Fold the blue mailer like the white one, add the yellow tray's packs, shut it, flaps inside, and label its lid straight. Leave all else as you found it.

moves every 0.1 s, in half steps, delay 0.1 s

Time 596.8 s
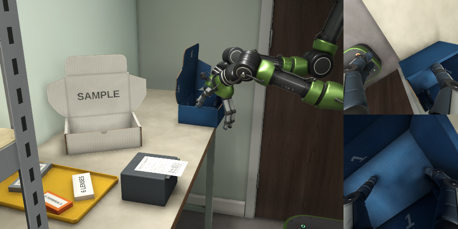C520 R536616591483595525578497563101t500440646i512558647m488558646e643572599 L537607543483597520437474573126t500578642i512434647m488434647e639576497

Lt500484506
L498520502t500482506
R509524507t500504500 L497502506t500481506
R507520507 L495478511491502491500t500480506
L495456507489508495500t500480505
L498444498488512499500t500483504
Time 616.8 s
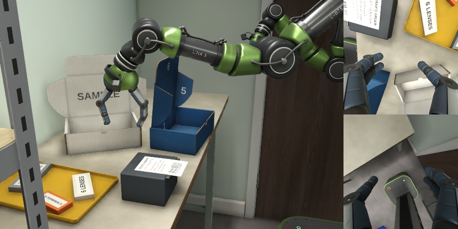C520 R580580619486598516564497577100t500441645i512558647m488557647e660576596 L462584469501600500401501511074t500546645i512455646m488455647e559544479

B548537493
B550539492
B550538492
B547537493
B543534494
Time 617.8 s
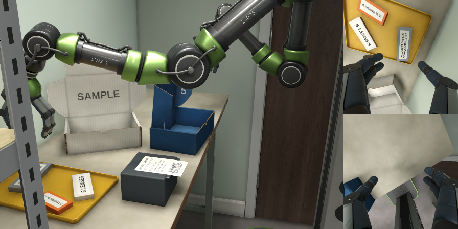C520 R531581602488598517567496574100t500441645i512558647m488557647e614576577 L407586457502600500401502515074t500546645i512455646m488455647e509545465

hold
hold
hold
hold
hold
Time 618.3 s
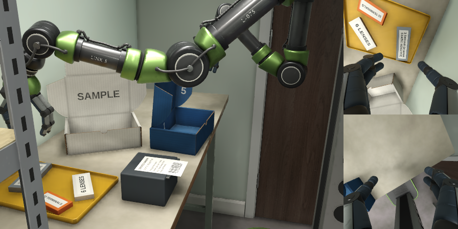C520 R532580603487598517567496574100t500441645i512558647m488557647e614576577 L408585458501600500401501515074t500546645i512455646m488455647e509545465

hold
hold
hold
hold
hold
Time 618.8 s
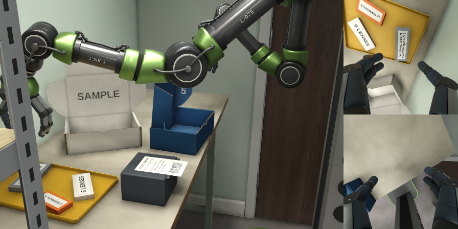C520 R531580602487598517567496574100t500441645i512558647m488557647e614576577 L407585457501600500401501515074t500546645i512455646m488455647e509545465

hold
L502530498500498500500t500498501i500501501
L501562494500498502500t500492500i500506500m500505499
L501588492500496502500t500496500i500504500m500503499
L501594492t500494500i500505500m500505500
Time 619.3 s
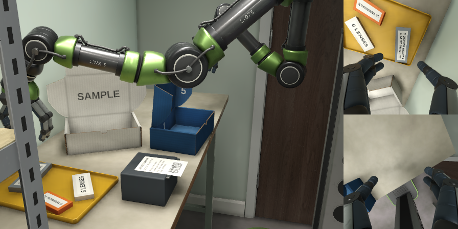C520 R531580603487598517567496574100t500441645i512558647m488557647e614576577 L407592457501600500401501514067t500542645i512458646m488457646e510546464

L501590494500496502500t500486498i500511499m500511499
L501582494t500501500i500501500m500501500
L502568496t500504500
L502554498
L502546500
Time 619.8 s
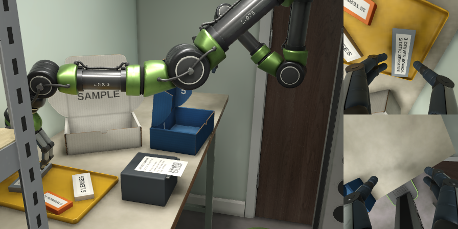C520 R531580603487598517567496574100t500441645i512558647m488557647e614576577 L407610455501600500401501512061t500539645i512462646m488461646e509546464

L502540500
L502526502
hold
hold
L504500502
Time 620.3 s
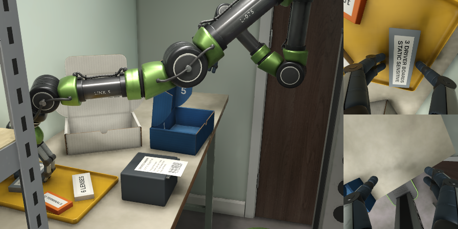C520 R531580603487598517567496574100t500441645i512558647m488557647e614576577 L407617455500600500401500512064t500541645i512460646m488460646e508544464

hold
Lm500500501
Lt500492500i500508500m500508500
Lt500488500i500512500m500512500
Lt500488500i500512500m500512500
Lt500499500i500499500m500499500
Lt500498500i500500499m500499500
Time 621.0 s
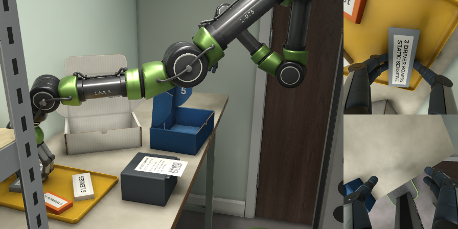C520 R531580603487598517567496574100t500441645i512558647m488557647e614576577 L407617455500600500401500512050t500534645i512466646m488467646e509545464

Lt500495498i500503499m500502499
L504496500t500494498m500504499
L504486500t500491498i500508499m500507499
L502468500t500492499
L502450500
L502434500m500507499
L504420502
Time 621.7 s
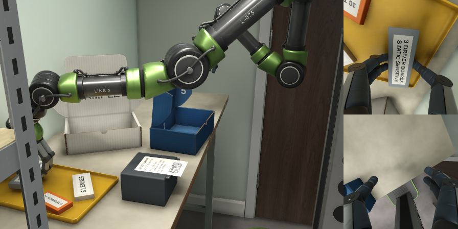C520 R531580602487598517567496574100t500441645i512558647m488557647e614576577 L407611455500600500401500512047t500532645i512468646m488468646e510546464

L502408502500502502500
L502400502
L527414505500508500500
L569444511500514496500
L610476520499520494500
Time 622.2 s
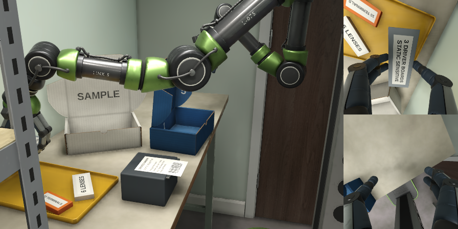C520 R531580603487598517567496574100t500441645i512558647m488557647e614576577 L409593456499600500401499515047t500532645i512468646m488468646e513550464

L631490522499522494500
L637494523499524494500
L639494525499524492500
L637496525499526492500
L637496525499526492500
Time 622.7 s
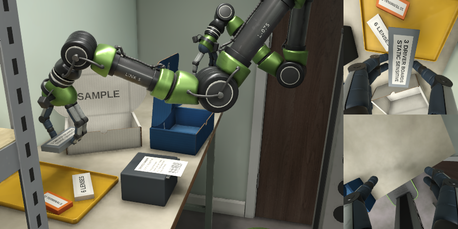C520 R531580603487598517567496574100t500441645i512558647m488557647e614576577 L436591460503600499405503531047t500532645i512468646m488468646e534565467

L637496525501524492500
L637496523501524492500
L637496523501524492500
L637496523499524492500
L639498523499524492500
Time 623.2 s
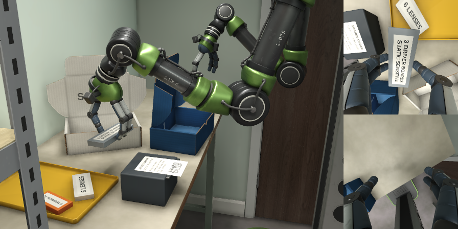C520 R531580603487598517567496574100t500441645i512558647m488557647e614576577 L466590466507600498413507548047t500532645i512468646m488468646e555573469

L637498525499526492500
L637496525499526492500
L637496525499524492500
L634496531501524492500
L625498548501524490500
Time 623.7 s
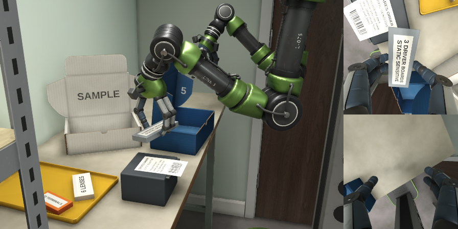C520 R531580603487598517567496574100t500441645i512558647m488557647e614576577 L495589471511599495424512563047t500532645i512468646m488468646e578576473

L609500572501524488500
L590502596501522486500
L573502612500520484500
L564504618500520484500
L560504623503520486500
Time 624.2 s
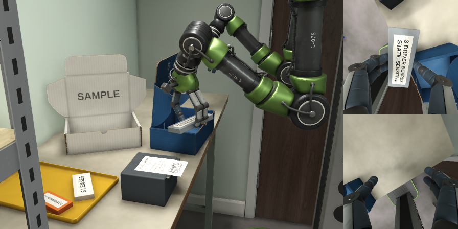C520 R531580603487598517567496574100t500441645i512558647m488557647e613576577 L516589489519598492437518575047t500532645i512468646m488468646e590576471

L554506625503518488500
L528506622506514499500
L489508616509506515500
L456516603515500531500
L436526588516494537500
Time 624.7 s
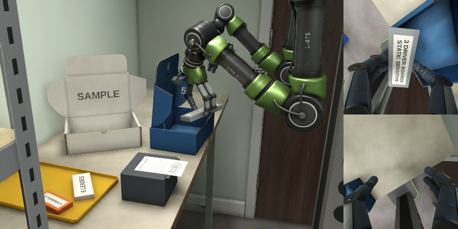C520 R531580603487598517567496574100t500441645i512558647m488557647e613576577 L521591514518598493445517582047t500532645i512468646m488468646e586576468

L440544568515494533500
L456564544510492523500
L474578523505494514500
L487582509503494508500
L496578502500496504500
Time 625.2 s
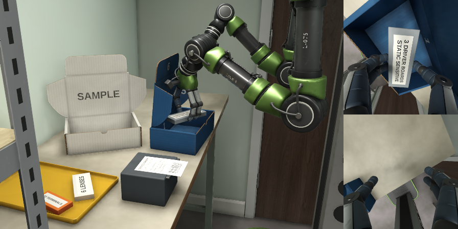C520 R531580603487598517567496574100t500441645i512558647m488557647e614576577 L511602526501600500440500580047t500532645i512468646m488468646e589575466

L498566500500496502500
L500556500
L500546500
L502534500
L502518500500500500500
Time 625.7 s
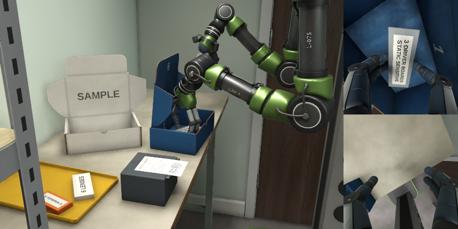C520 R531581603487598517567496574100t500441645i512558647m488557647e614576577 L510616527500600500438500579047t500532645i512468646m488468646e591575464

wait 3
Lt500494499i500505500m500504500
L502504498t500498500i500502500m500501500
Lt500501500i500499500m500499500
Lt500502500i500498500m500498500
Lt500503500i500496500m500496500
L502504498t500504500i500495500m500495500
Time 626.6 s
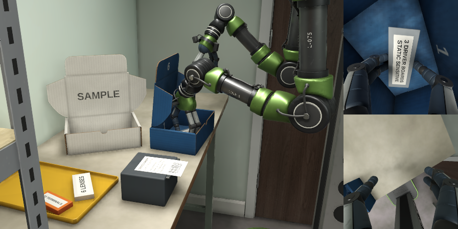C520 R531581603487598517567496574100t500441645i512558647m488557647e614576577 L510617527500600500438500579051t500535645i512466646m488467646e591575464

Lt500514500i500485500m500486500
Lt500525500i500474500m500474500
Lt500534498i500465498m500465498
Lt500528499i500458495m500458495
Lt500514500i500467493m500466493
Lt500505501i500492499m500488498
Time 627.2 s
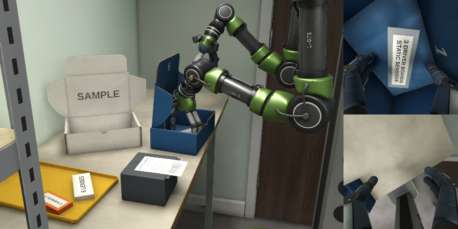C520 R531581603487598517567496574100t500441645i512558647m488557647e613576577 L510617527500600500438500579126t500569645i512425644m488428645e591575464

Li500509504m500496499
Lt500505499i500513505
L502496498m500497499
L500476500t500505498m500498499
L500448500
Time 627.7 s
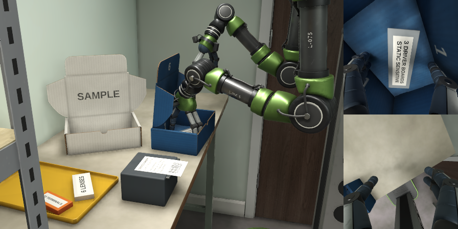C520 R531581603487598517567496574100t500441645i512558647m488557647e613576577 L510617526500600500438500579125t500570646i512429646m488428646e591575464

L500420500m500498499
L504404498t500503499m500499499
L515396489499504494500
L530398475499508488500m500500499
L554422453496510474500t500499500m500499500
